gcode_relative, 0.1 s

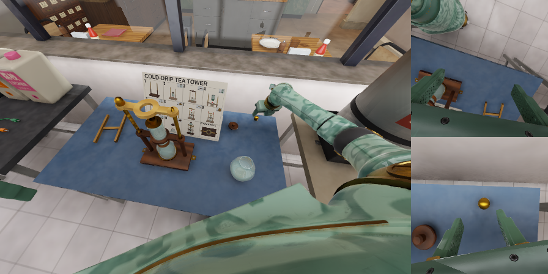R 545 -484 79, 36 -8 -93, -23 -97 0, 55. L 318 323 373, 1 0 -100, 39 92 1, 110. Base. Camera 136 -23 636, 53 -18 -83, -33 -95 0

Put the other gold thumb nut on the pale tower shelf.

T1 G91 G1 X0.5 Y-3.1 Z-2.7
T2 G91 G1 X0.0 Y0.0 Z0.0 A0.0 B0.0 C0.0 S110.0
